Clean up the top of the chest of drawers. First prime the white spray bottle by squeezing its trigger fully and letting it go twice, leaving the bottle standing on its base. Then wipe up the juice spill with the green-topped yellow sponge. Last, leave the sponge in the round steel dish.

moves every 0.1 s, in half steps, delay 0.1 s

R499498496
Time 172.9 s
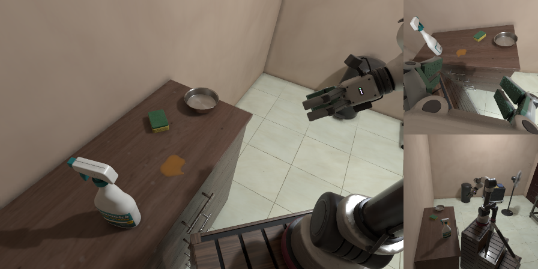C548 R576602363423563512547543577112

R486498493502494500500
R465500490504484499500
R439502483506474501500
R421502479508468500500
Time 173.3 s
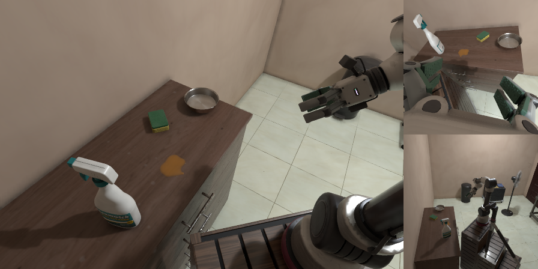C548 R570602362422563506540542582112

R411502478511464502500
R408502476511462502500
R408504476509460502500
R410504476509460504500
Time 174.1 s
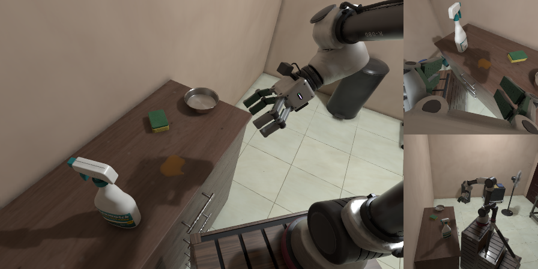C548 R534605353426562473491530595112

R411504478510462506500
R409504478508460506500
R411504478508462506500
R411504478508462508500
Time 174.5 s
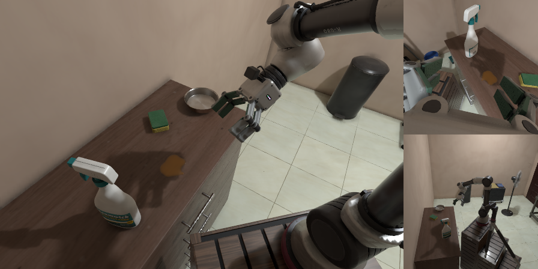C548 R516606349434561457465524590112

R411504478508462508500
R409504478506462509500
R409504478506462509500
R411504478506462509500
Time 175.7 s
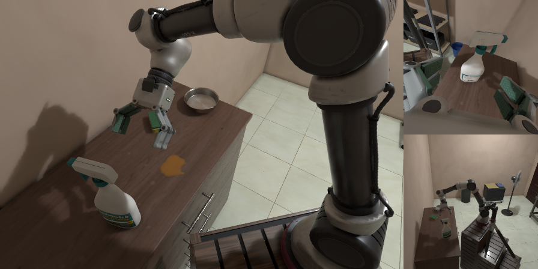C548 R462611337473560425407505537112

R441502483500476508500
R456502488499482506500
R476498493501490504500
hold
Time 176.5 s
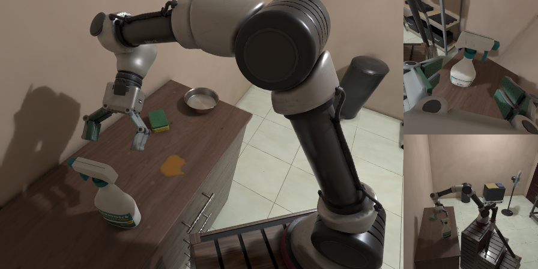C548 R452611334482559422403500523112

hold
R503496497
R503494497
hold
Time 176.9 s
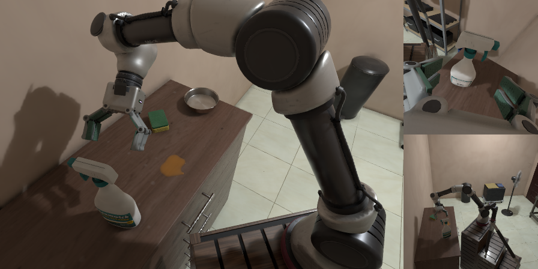C548 R452611334481559422403500523112

hold
hold
R499506480500500500493
R495516462500500500484
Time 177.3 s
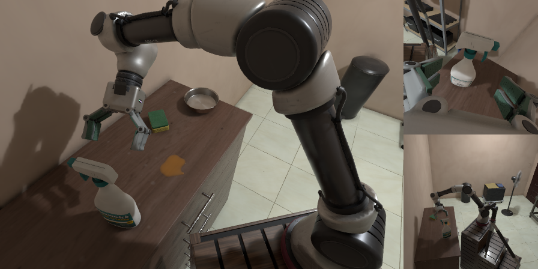C548 R452611334481559422403500523112

R492524446
R491526445500500502475
R493524444
R495520450500500500481
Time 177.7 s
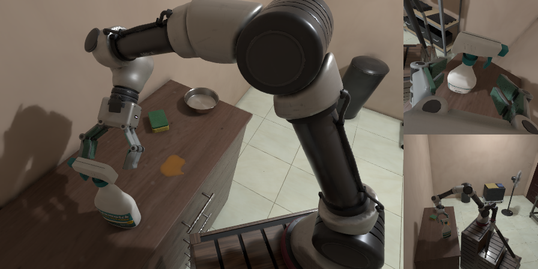C548 R450617322481559422403500523087

R495514460
R497510468
R498504482
hold
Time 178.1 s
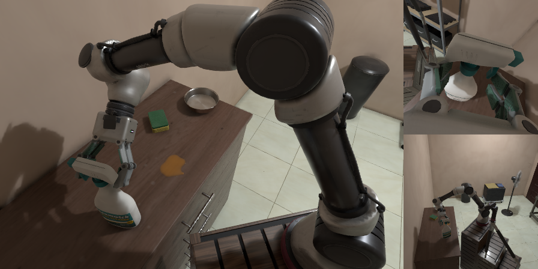C548 R449620316481559422403500523082

hold
R503496497500500500460
R503496497500500500460
R501496498500500500460
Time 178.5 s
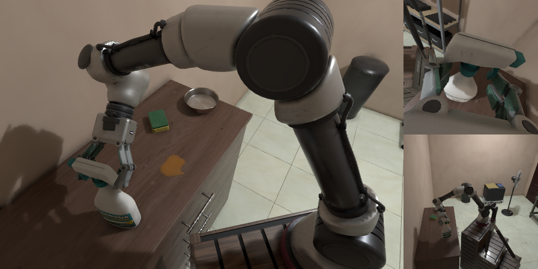C548 R449620316481559421403500523080

R501496498500500500460
R503498497500500500469
hold
hold
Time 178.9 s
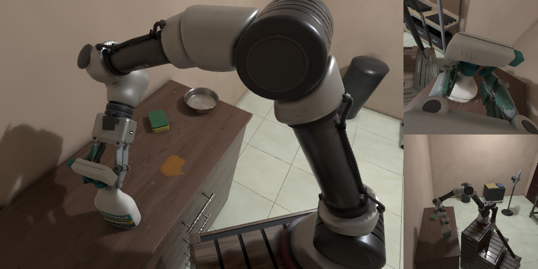C548 R449620316482559421403501523052

hold
R501498498500500502522
hold
hold
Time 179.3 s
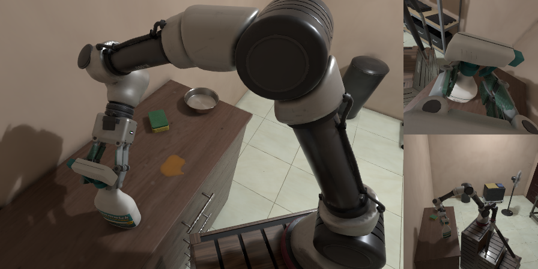C548 R449620316482559421403501523056

hold
hold
R502496500
R502496500502500500460
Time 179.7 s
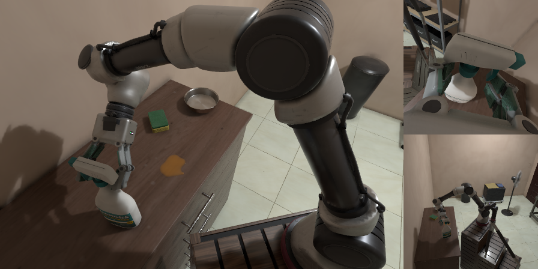C548 R449620316481559421403500523074

R502496500502500500460
R501496498500500500460
hold
R501498498500500500471
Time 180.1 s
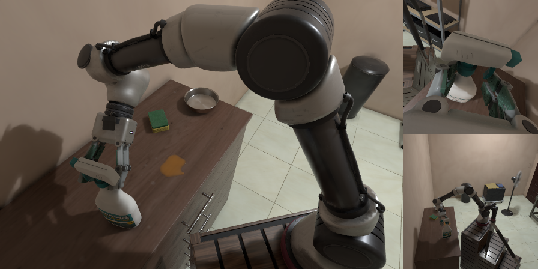C548 R449620316482559421403501523055

hold
hold
hold
hold
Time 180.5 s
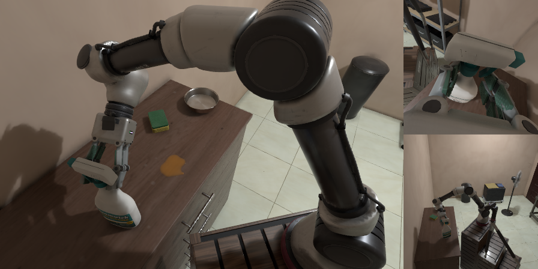C548 R449620316482559421403501523051

hold
hold
R501498498501502504522
hold
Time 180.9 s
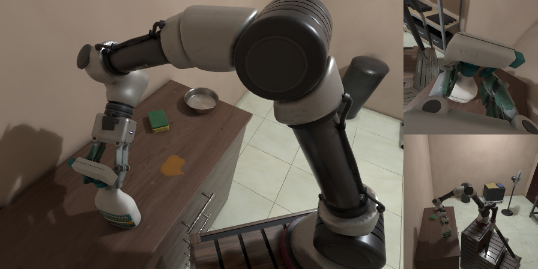C548 R449620316482559421403501523051

hold
hold
hold
hold
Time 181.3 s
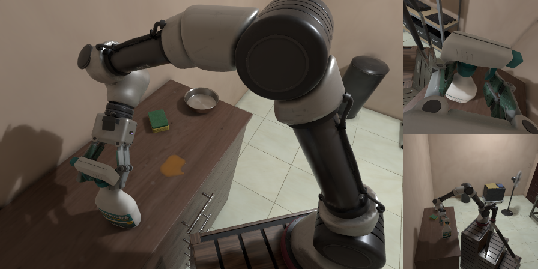C548 R449620316481559422403500524073

hold
hold
R500496502500500500512
R497498507
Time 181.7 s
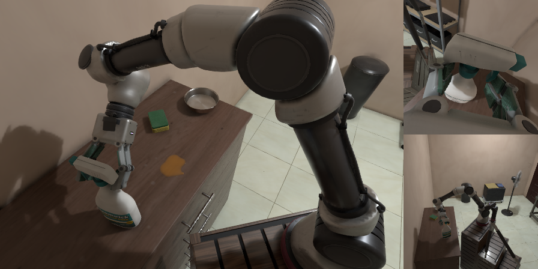C548 R449620316481559422403500524073

R499492523500500500520
R508478543
R519466563500500500529
R526462578502502500500
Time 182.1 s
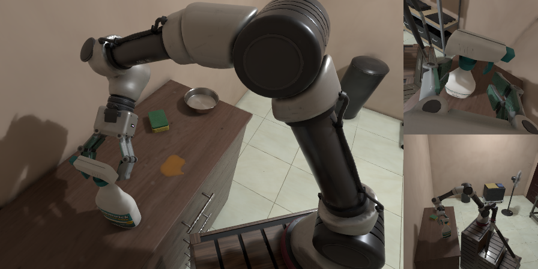C548 R450617324481559422403500524101

R527478590502510500504
R529502600504522499500
R531528606506532499500
R531538608507538496500
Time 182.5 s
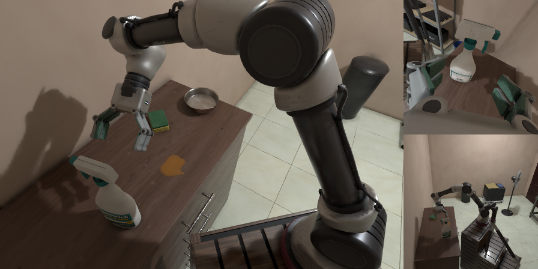C548 R454616341474561425406500533105

R529544608507540496500
R529546606507540496500
R529546606507540496504
R529544608507540494500
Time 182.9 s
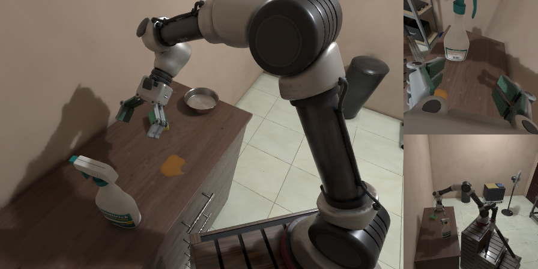C548 R460626366455565439420500560105

R529546608507540494505
R529546608507540494500
R529546608507540494505
R529546608507540494500
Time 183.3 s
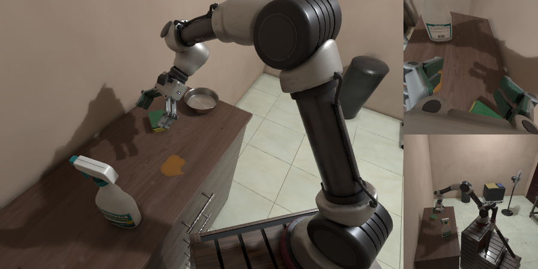C548 R466636388443569455439501579110

R528544604506538492500
R526540595504536493500
R522532579505530495500
R515522558503524497500
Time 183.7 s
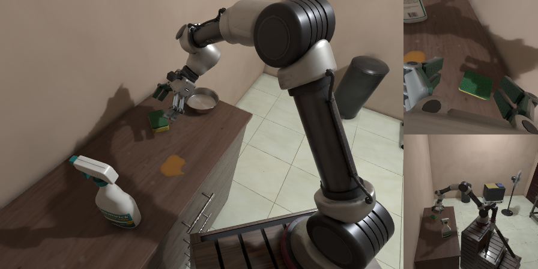C548 R470643406437572469457501590110

R510512535503514497500
R504504516
R501500504502502500500
R500498498
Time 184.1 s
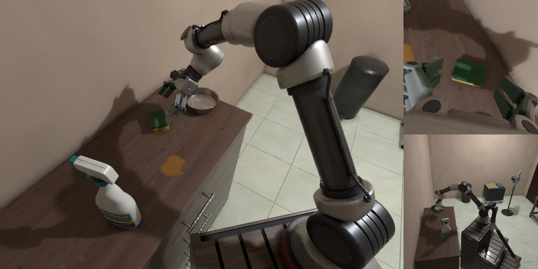C548 R472646413436573476465500594110

hold
hold
hold
R499496496
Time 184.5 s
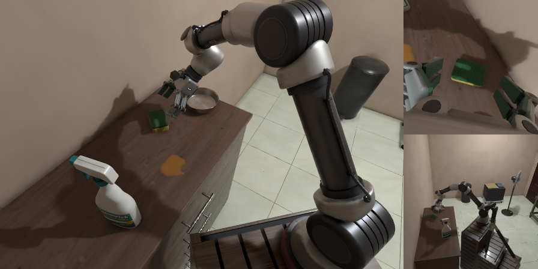C548 R472646412436573476465500594110

hold
R499498496
hold
hold
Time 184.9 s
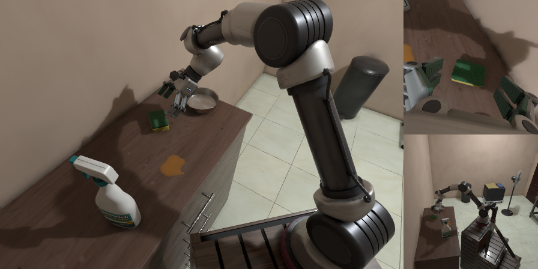C548 R472646412436573476465500594110

hold
R487518495
R473540490
R464554486
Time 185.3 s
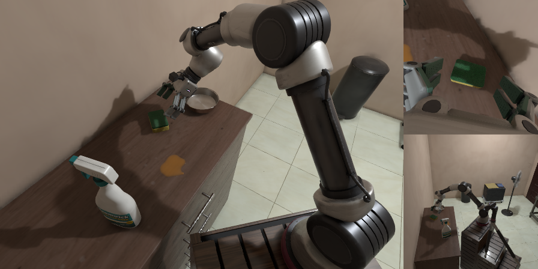C548 R469650411436573476465500594110

R464550486
R470544486
R477532491
R488516494
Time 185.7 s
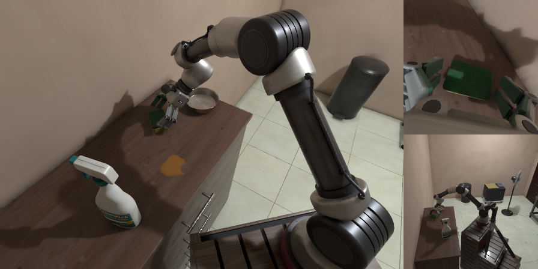C548 R463660409436573476465500594110

hold
R501498498
R501496498500502500460
hold
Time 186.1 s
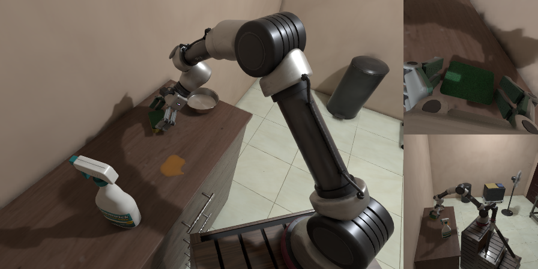C548 R462661409436573476465500594110

R501496498500500500500
hold
hold
hold
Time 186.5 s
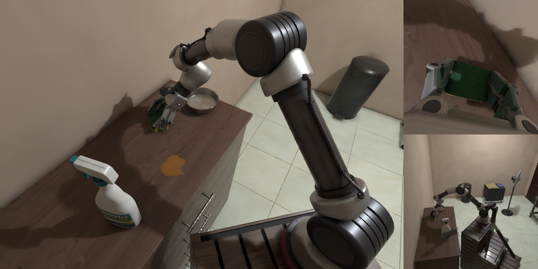C548 R463660409436573476465500594074

R500496498
R500474498
R500450498
R499440496
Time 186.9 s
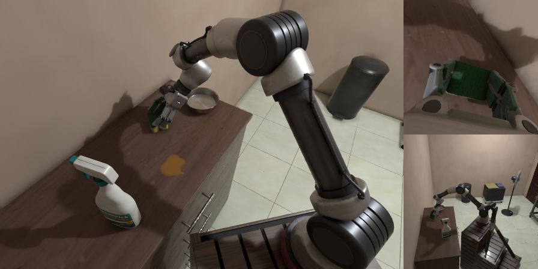C548 R462656409436573476465500594072

R501450498
R501470498
hold
hold
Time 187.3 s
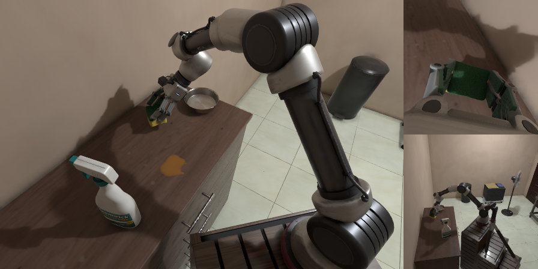C548 R462649409436573476465500594072

hold
hold
hold
R502496500
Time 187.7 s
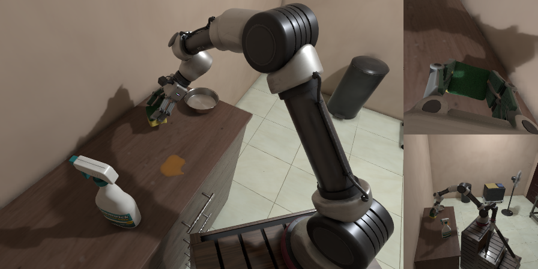C548 R462650409436573476465500594072

hold
hold
hold
R505498470
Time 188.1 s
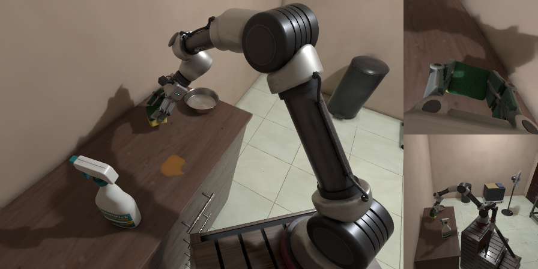C548 R463649409436573476465500594072

R508498439500502500500
R513496407
R516496392500504500500
R516498383500504500500
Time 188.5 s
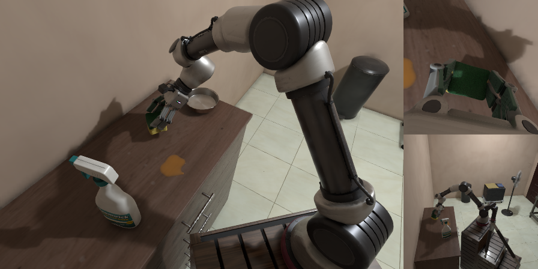C548 R465650393435573478467500594072

R516498381
R515502386500502500500
R515508394
R513524413498502499500
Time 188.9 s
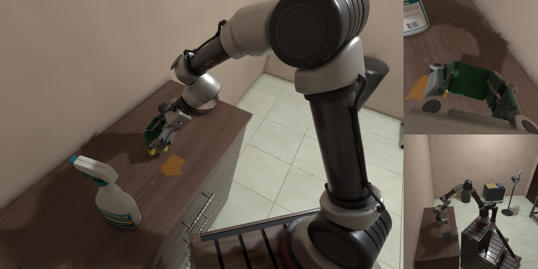C548 R468651371435573480469499595072

R510538436
R507542457
R506536474
R503520487
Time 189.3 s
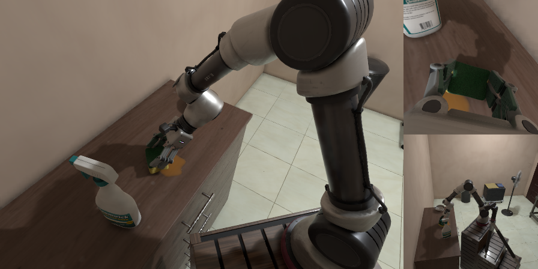C548 R469659361435573480470500595072

R503508493
R501500496500500500500
hold
hold
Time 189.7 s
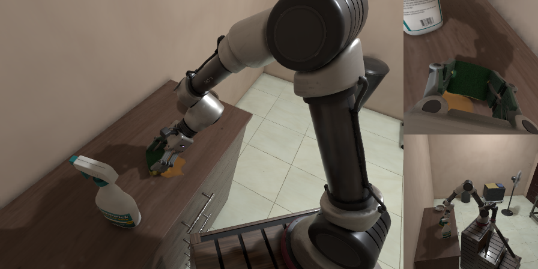C548 R470660360435573480470500595073

R508500490
R520500473
R533498455
R537498448
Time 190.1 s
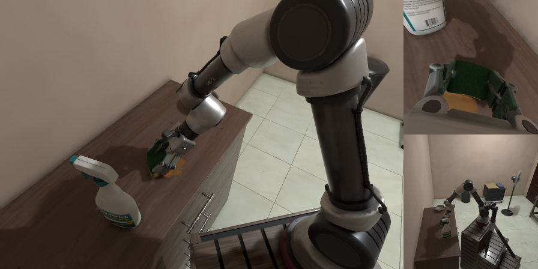C548 R473660356435573480470500595072

R541500445
R541500445
R546498459
R553500480
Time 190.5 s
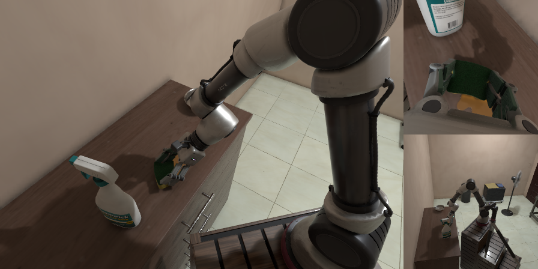C548 R481660347435573480470499595072

R551500507
R535500527
R512500542
R485500549
